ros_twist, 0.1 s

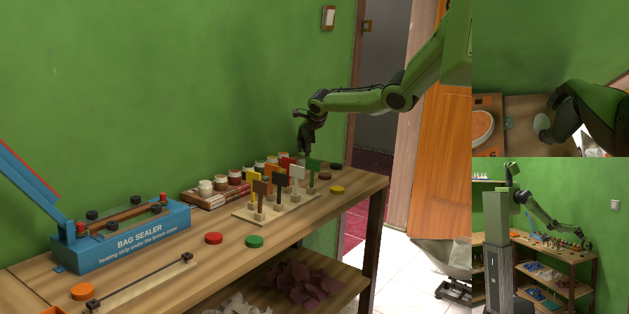R 561 -530 849, 0 0 -100, 54 -84 0, 50, tips 15 14 124, 24 79 125, 7 79 125, -10 40 66. Base. Camera 75 961 1320, 43 -85 -30, -89 -46 1

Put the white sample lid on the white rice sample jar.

twist: {linear: {x: 0.000, y: 0.000, z: 0.000}, angular: {x: 0.00, y: 0.00, z: 0.00}}
gripper: {position: 0.050}
thumb: {thumb_x: 0.000, thumb_y: 0.000, thumb_z: 0.000}
index: {index_x: 0.000, index_y: 0.000, index_z: 0.000}
middle: {middle_x: 0.000, middle_y: 0.000, middle_z: 0.000}
ring: {ring_x: 0.000, ring_y: 0.000, ring_z: 0.000}
cmd_vel: {linear: {x: 0.000, y: 0.000}, angular: {z: 0.00}}
